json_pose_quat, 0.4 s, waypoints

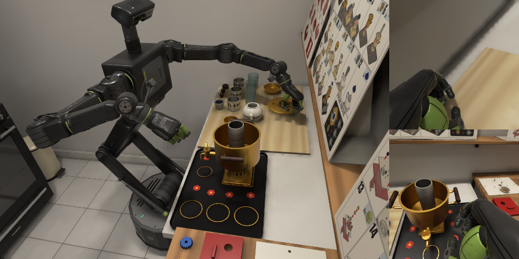R 385 -304 258, 14 53 -84, 96 -26 -1, 7, tips 18 31 106, 18 63 108, 6 43 75, -10 40 66, -21 39 60. L 684 216 77, -7 -20 -98, -96 27 1, 8, tips 18 -31 107, 18 -63 108, 6 -44 75, -10 -40 66, -21 -39 59. Base. Camera 828 -999 827, -41 72 -56, 90 41 -12
{"right": {"position": [0.385, -0.304, 0.258], "rotation": [0.177, -0.763, -0.580, -0.224], "gripper": 0.007, "thumb": [0.018, 0.031, 0.106], "index": [0.018, 0.063, 0.108], "middle": [0.006, 0.043, 0.075], "ring": [-0.010, 0.040, 0.066], "little": [-0.021, 0.039, 0.060]}, "left": {"position": [0.684, 0.216, 0.077], "rotation": [0.086, 0.603, -0.791, 0.058], "gripper": 0.008, "thumb": [0.018, -0.031, 0.107], "index": [0.018, -0.063, 0.108], "middle": [0.006, -0.044, 0.075], "ring": [-0.010, -0.040, 0.066], "little": [-0.021, -0.039, 0.059]}, "base": [0.000, 0.000, 0.000]}

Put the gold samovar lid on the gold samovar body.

{"right": {"position": [0.385, -0.296, 0.260], "rotation": [0.174, -0.763, -0.582, -0.222], "index": [0.018, 0.063, 0.107]}, "left": {"position": [0.685, 0.225, 0.074], "rotation": [0.088, 0.604, -0.790, 0.060], "gripper": 0.007, "index": [0.017, -0.063, 0.108]}, "base": [-0.008, 0.072, 0.132]}
